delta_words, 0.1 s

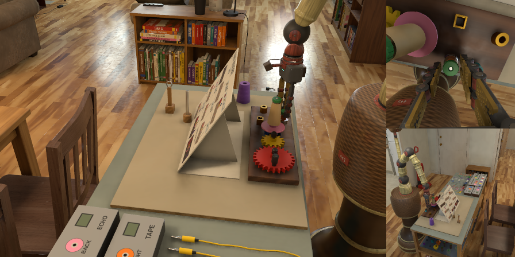R 326 645 1151, 0 100 -1, -11 1 99, 35. Base. Camera 751, 0 53 85, 100 0 0

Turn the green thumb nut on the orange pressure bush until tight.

R right 2 ccw 31 B500500500
